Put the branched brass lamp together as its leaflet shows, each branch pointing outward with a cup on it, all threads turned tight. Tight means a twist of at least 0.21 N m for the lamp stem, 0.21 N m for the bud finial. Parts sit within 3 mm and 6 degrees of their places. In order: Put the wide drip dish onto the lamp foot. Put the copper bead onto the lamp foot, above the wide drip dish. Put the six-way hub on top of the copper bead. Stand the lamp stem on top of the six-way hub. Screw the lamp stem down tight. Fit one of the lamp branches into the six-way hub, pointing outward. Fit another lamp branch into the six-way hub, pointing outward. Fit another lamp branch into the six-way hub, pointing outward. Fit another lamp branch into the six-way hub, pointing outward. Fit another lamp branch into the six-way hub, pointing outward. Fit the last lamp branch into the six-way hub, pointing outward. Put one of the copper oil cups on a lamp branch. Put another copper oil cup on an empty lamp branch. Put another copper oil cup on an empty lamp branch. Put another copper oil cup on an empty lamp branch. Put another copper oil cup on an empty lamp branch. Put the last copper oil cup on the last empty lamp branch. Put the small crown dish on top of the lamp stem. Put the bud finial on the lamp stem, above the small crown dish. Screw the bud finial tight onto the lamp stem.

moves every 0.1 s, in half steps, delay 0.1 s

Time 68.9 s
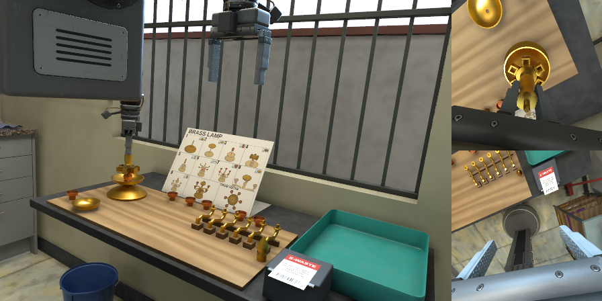C510 R505493416500600501574500433110e552411378 L413563552500600500488500599026e364471527

L500500498500624500500
L500500498500624500500
L500500498500622500500e507480504
L500500498500624500500
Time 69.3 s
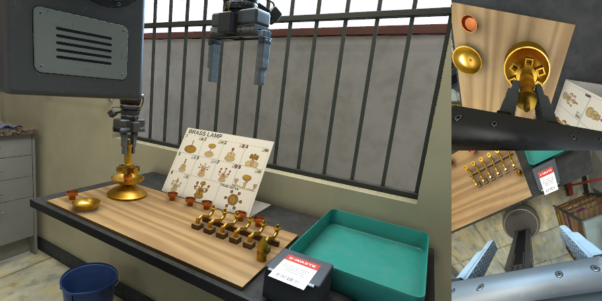C510 R505493416500600501574500433110e553411379 L413563552500600500567500574026e364468528

L500500498500624500500
L500500498500624500500
L500500498500624500500
L500500498500624500500
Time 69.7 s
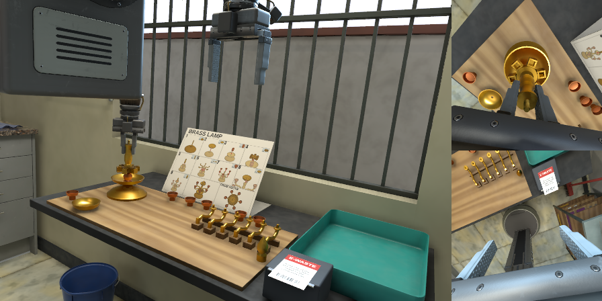C510 R505493416500600501574500433110e553411378 L413563552500600501600500497026e365464528

L500500498500624500500e509480504
L500500498500624500500
L500500498500624500500
L500500498500624500500
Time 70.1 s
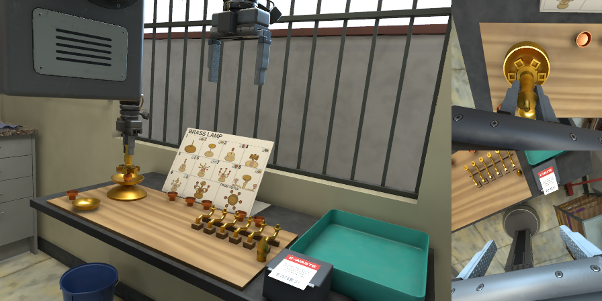C510 R505493416500600501574500433110e552411378 L413563552501600501563500422026e366461528

L500500498500624500500
L500500498500622500500e505494503
L500500498500626500500
L500500498500622500500
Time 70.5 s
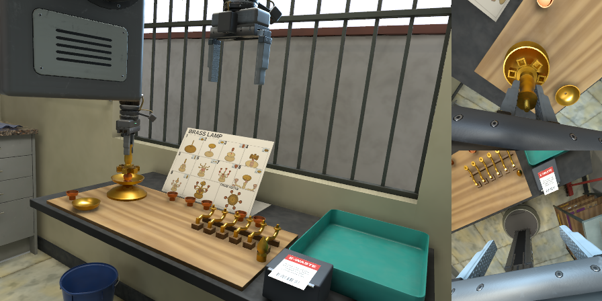C510 R505493416500600501574500433110e552411378 L413563552501600500482500402026e368458529

L500500498500598500500
L500498498500552500500
hold
hold
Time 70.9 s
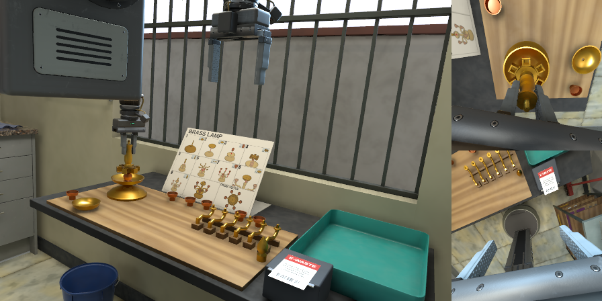C510 R505493416500600501574500433110e552411378 L413563552500600500426500433026e369457529

hold
L500498498500500500514
hold
hold
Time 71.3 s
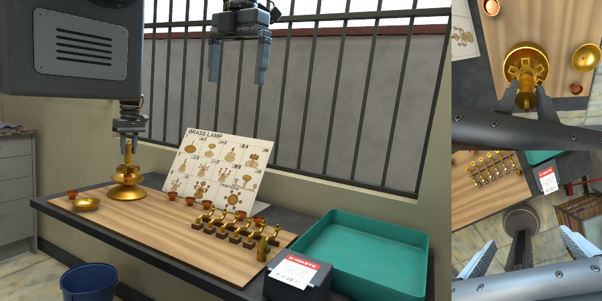C510 R505493416500600501574500433110e552411378 L413563552500600499425500434038e369457529

hold
L500500502500492500500
L500500502500452500500
L500500500500408500500
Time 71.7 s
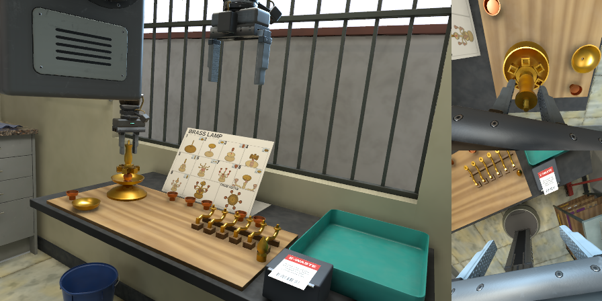C510 R505493416500600501574500433110e552411378 L413563552500600500428500430040e369457529

L500500500500382500500
L500500500500376500500
L500500500500376500500e494512500
L500500498500376500500
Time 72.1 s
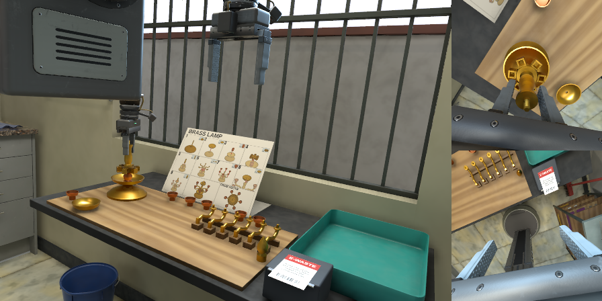C510 R505493416500600501574500433110e552411378 L413563552501600500501500400040e367460529

L502500500500378502500
L500500500500378502500
L500500500500378500500
L498500499500378500500
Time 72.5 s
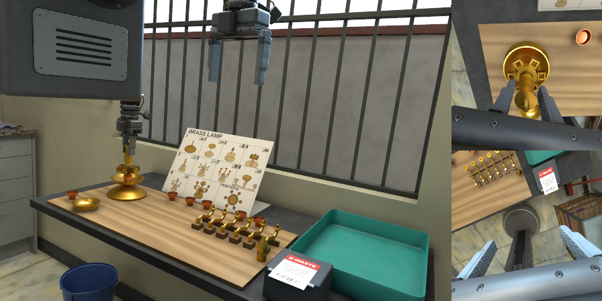C510 R505493416500600501574501433110e552411378 L413563552500600500576500435040e366463528

L500500500500378500500
L500500500500378500500e498512499
L500500500500378502500
L502500500500376502500
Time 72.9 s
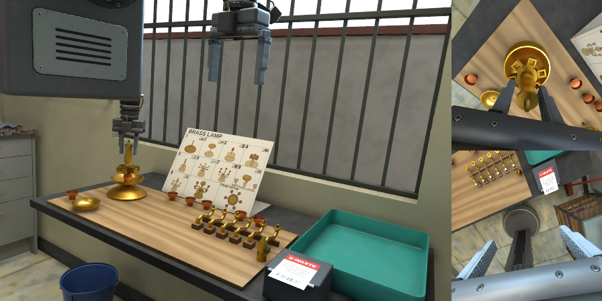C510 R505493416500600501574500433110e552411378 L413563552500600500599500514040e364467528

L501500498500378500500
L500500500500378500500
L498500500500378500500e498508499
L500500498500378500500
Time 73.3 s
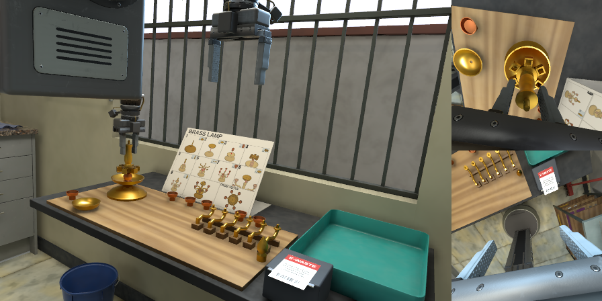C510 R505493416500600501574500433110e553411378 L413563552499600500554500584040e364470527

L500498498500376500500
L500500498500378500500
L500500500500376500500e500502500
L500500500500382500500
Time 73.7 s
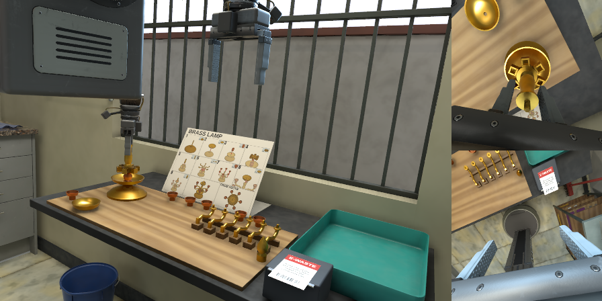C510 R505493416500600501574500433110e553411378 L413563552500600500472500596040e363472527

L502498500500424500500
hold
L500500500500496500500
hold
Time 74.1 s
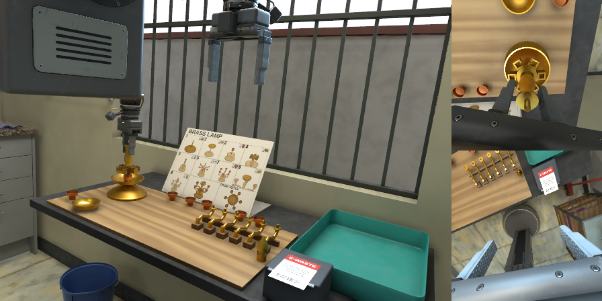C510 R505493416500600501574500433110e553411379 L413563552500600500433500575040e363472527

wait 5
L500500500500500500460
hold
hold
hold
hold
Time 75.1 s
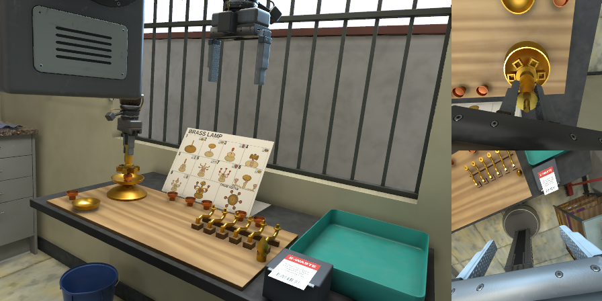C510 R505493416500600501574500433110e553411379 L413563552500600500433500575026e363473527

hold
L500500498500526500500
L500500498500570500500e503486503
L500500500500606500500
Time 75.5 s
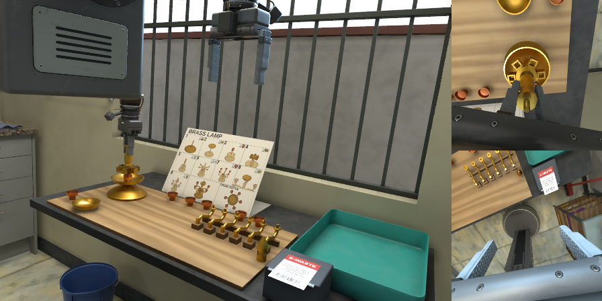C510 R505493416500600501574500433110e553411379 L413563552500600500443500582026e363472527

L500500500500622500500
L500500500500624500500
L500500498500624500500
L500500498500622500500e507482504
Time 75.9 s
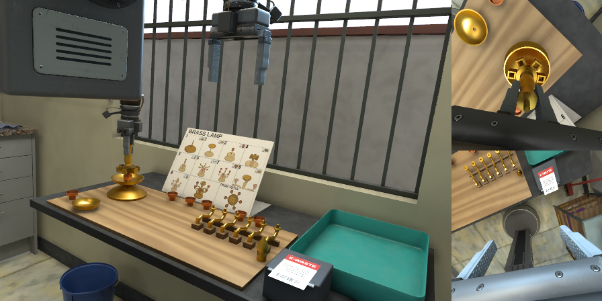C510 R505493416500600501574500433110e552411378 L413563552500600500522500598026e364470527

L500500498500622500500
L500500498500624500500
L500500498500624500500
L500500498500622500500
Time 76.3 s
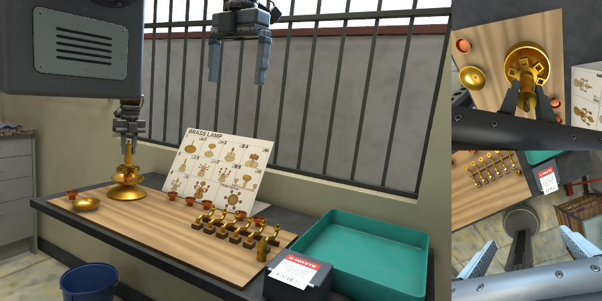C510 R505493416500600501574500433110e552411378 L413563552500600500588500547026e365466528

L500500498500622500500e507478502
L500500498500624500500
L500500498500624500500
L500500498500622500500
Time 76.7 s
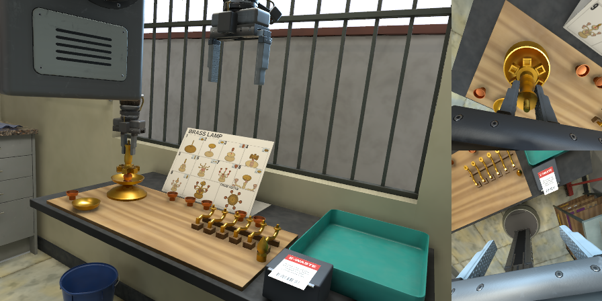C510 R505493416500600501574500433110e552411378 L413563552500600500594500465026e366463528

L500500498500624500500
L500500498500624500500
L500500498500622500500
L500500498500622500500
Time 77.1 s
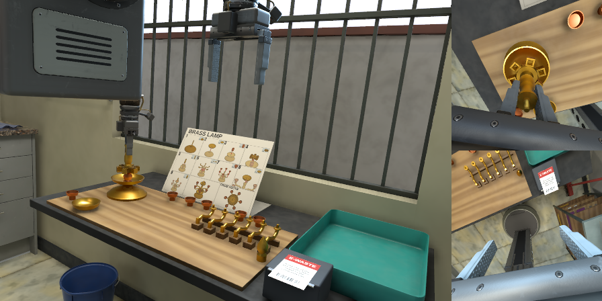C510 R505493416500600501574500433110e552411378 L413563552500600500535500406026e367460529

L500500498500622500500
Re500498500 L500500498500622500500e498502500
L500500498500622500500
L498500499500596500500
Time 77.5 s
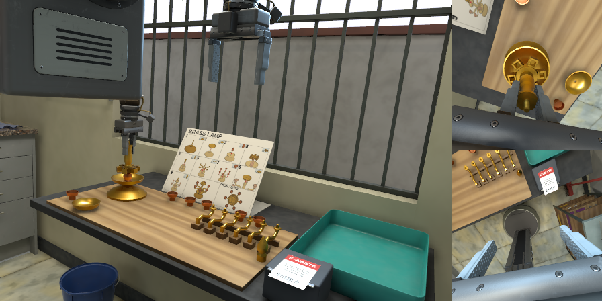C510 R505493416500600501574500433110e552411378 L413563552500600500453500412026e368458529

L500500500500554500500
hold
hold
hold
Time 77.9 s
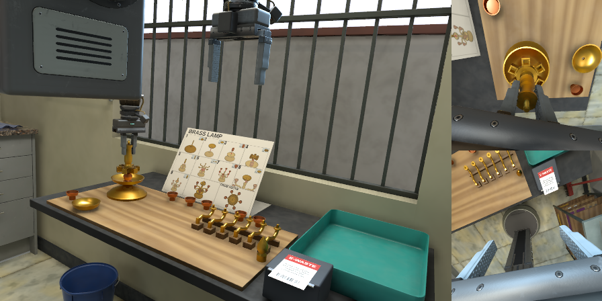C510 R505493416500600501574500433110e552411378 L413563552500600500426500433026e369458529

L498500500500498500514
hold
hold
hold
L501498498500478500500
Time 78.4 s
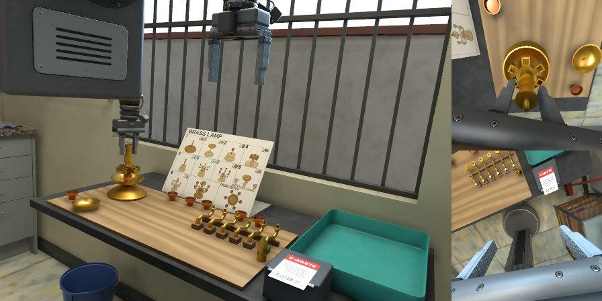C510 R505493416500600501574500433110e552411378 L413563552500600500426500432040e369458529

L501498498500436500500
L500500500500402500500
L500500502502388500500
L500500500500388500500
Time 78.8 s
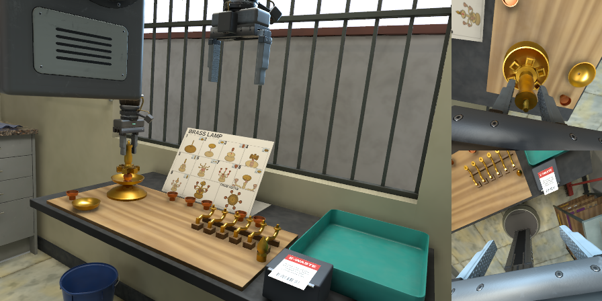C510 R505493416500600501574500433110e552411378 L413563552500600500456500410040e367460529

L500500500500386500500
L498500500500386500500
L500500500500388500500
L500500500500388500500e498506499
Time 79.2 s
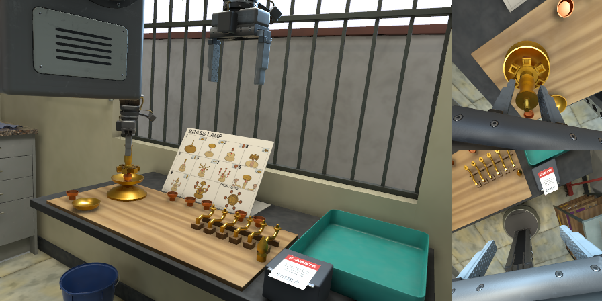C510 R505493416500600501574500433110e552411378 L413563552500600500533500406040e365464528

L500500500500386500500
L500498500500388500500
L500500498500388500500
L500500498500388502500
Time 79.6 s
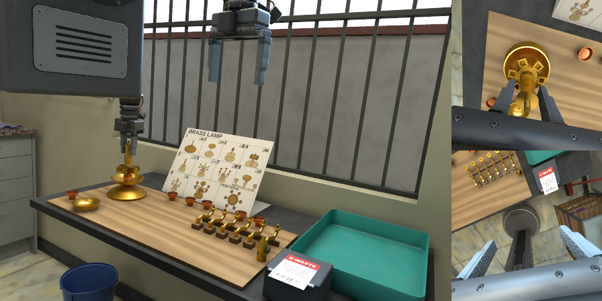C510 R505493416500600501574500433110e553411379 L413563552500600500590500457040e365466528

L500500500500386502500
L502500500500386500500
L500500500500388500500
L500500500500410500500
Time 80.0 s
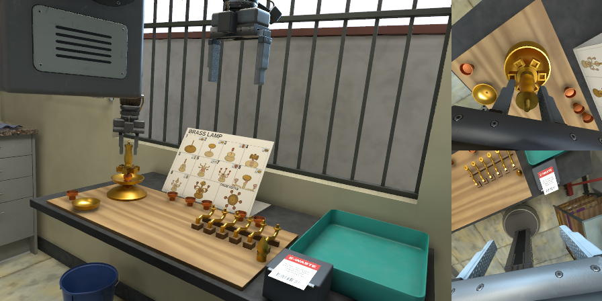C510 R505493416500600501574500433110e553411379 L413563552500600500595500533040e364469527

L500500500500454500500
L500500498500486500500
hold
hold
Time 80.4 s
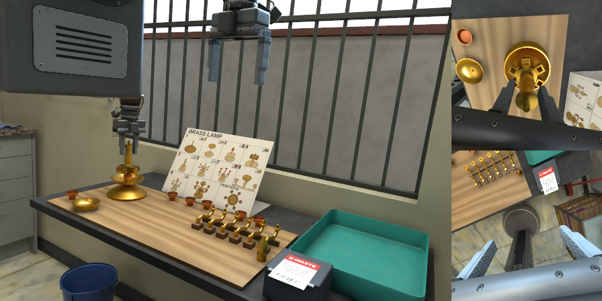C510 R505493416500600501574500433110e553411379 L413563552500600500574500568040e364471527

L500498500500500500460
hold
hold
hold
hold
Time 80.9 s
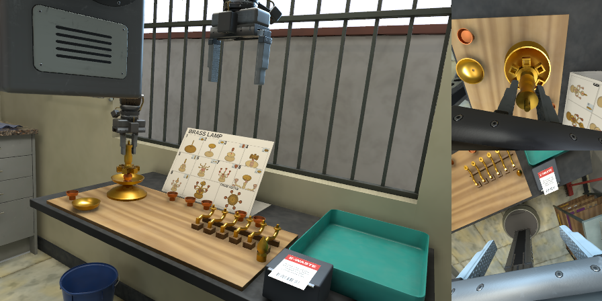C510 R505493416500600501574500433110e553411379 L413563552500600500574500568026e364471527

hold
L500500498500508500500
L500500498500544500500e503488503
L500500500500586500500
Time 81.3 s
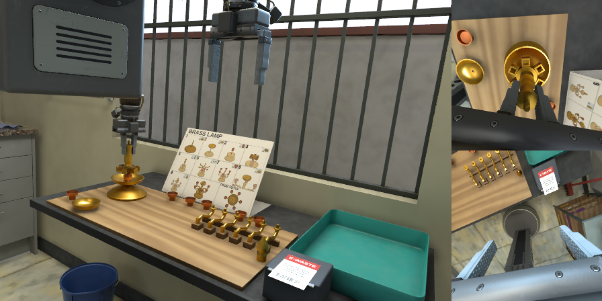C510 R505493416500600501574500433110e553411379 L413563552500600500577500564026e363471527

L500500500500608500500
L500500500500612500500
L500500500500614500500
L500500500500614500500
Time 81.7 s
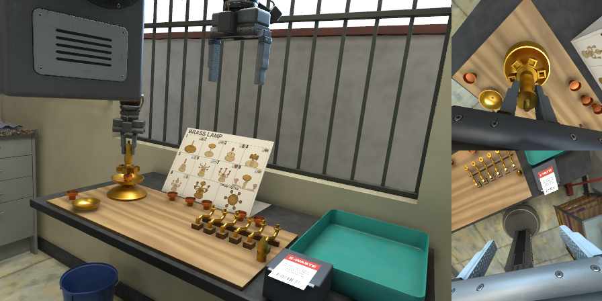C510 R505493416500600501574501433110e552411378 L413563552500600500600500496026e364468528

L500500500500612500500e507480502
L500500500500612500500
L500500500500614500500
L500500500500614500500
